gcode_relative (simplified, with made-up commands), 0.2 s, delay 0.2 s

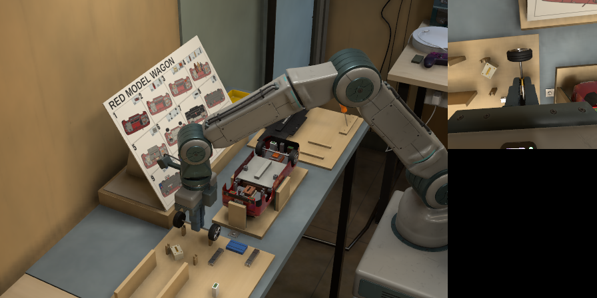R 516 346 61, 1 0 -100, 1 -100 0, 7. Camera -48 1219 983, 40 -72 -57, -88 -48 -2

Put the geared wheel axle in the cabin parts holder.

G91 G1 X-0.2 Y0.3 Z-5.1 A0.0 B0.0 C0.0 S0.0
